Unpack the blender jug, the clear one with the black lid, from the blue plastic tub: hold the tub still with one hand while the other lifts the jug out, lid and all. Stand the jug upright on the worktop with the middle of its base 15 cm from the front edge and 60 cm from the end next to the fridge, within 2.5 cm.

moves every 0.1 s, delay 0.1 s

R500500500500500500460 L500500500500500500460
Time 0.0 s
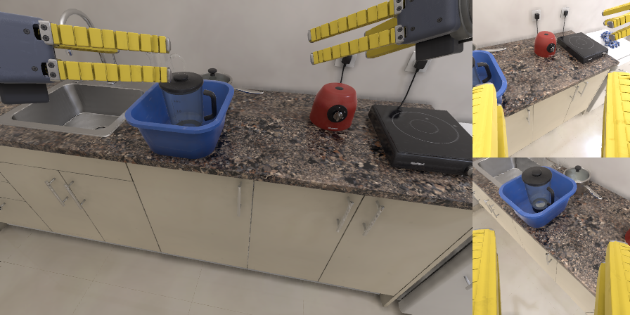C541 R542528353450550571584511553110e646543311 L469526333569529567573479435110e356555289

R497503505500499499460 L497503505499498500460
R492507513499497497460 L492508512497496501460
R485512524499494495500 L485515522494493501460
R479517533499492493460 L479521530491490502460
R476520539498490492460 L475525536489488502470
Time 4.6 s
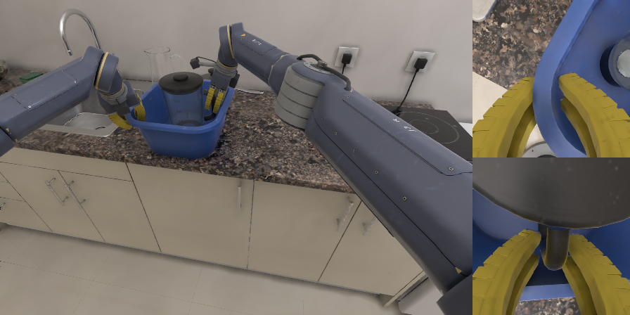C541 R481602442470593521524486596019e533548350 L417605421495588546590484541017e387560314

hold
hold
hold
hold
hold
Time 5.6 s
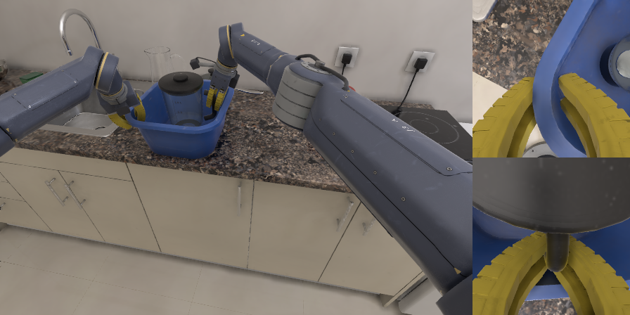C541 R481602442470593520524487596000e531547350 L417605421495588546590484541017e387560314

R500498501
hold
hold
R500494501501499503500
R499488500501499505500
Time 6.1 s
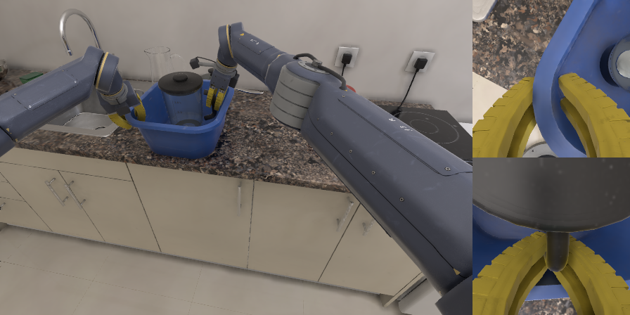C541 R481602442470593520524487596000e531547350 L417605421495588546590484541017e387560314

R500477498501499507500
R497465496500499509500
R498454493497498508500
R499445491495498506500
R503441490495498504500
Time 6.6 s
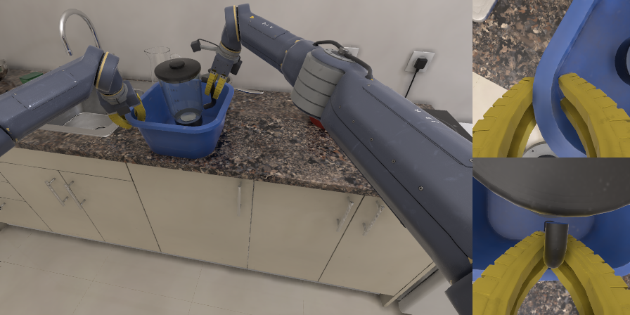C541 R481587439463591517523491597000e540543352 L417605421495588546590484541017e387560314

R508443490496498504500
R516449490496498504500
R521455490496499504500
R521466492497500503500
R517477494
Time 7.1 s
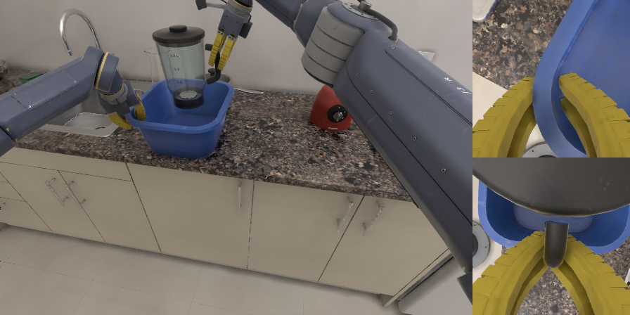C541 R487562434461591509520499598000e542527350 L417605421495588546590484541017e387560314

R509487497
R504493499
hold
hold
R500497501500500504500
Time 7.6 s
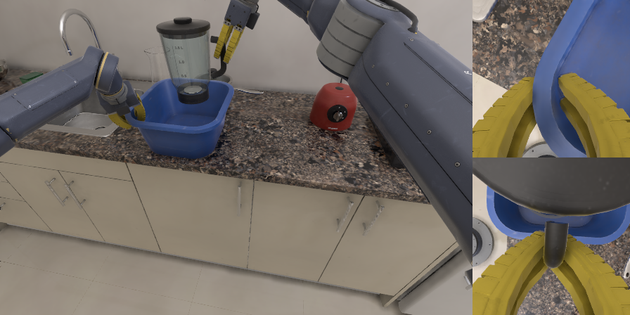C541 R491558432461592508520500598000e548524351 L417605421495588547590484541017e387560314

R500497501
R505497499501501504500
R513497496501502504500e533511504
R526497492501505504500e551514504
R535497487500507504500
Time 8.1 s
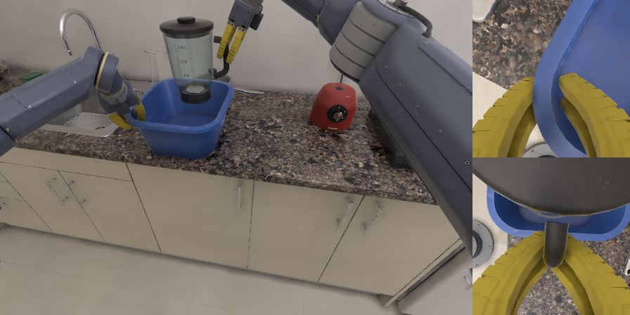C541 R494558431460591509523500597000e553526351 L417605421495588547590484541017e387560314

R545497484501509503500
R550497481500510503500 L500499499
R552498481500511503500
R552498480500511503500
R552497480500512503500
